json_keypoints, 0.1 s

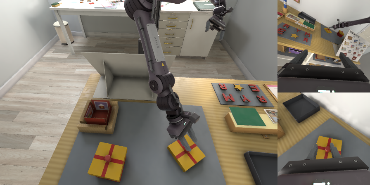R 473 -673 89, 67 -11 -73, -16 -99 0, 42. L 350 53 234, 19 -90 -39, -83 -36 43, 110. Base. Camera 412 -973 631, -37 57 -74, 84 54 0
{"right": {"points": [392.5, -660.0, 177.4, 477.9, -642.2, 89.4, 467.9, -703.2, 89.1]}, "left": {"points": [327.2, 161.4, 280.8, 295.8, 30.0, 261.7, 403.6, 76.7, 205.9]}, "base": [0.0, 0.0, 0.000]}

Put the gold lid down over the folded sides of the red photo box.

{"right": {"points": [388.3, -666.4, 172.2, 471.2, -652.7, 81.1, 458.0, -713.1, 81.0]}, "left": {"points": [327.4, 161.4, 280.7, 296.1, 29.9, 261.6, 403.9, 76.6, 205.9]}, "base": [-0.1, -0.1, 0.000]}
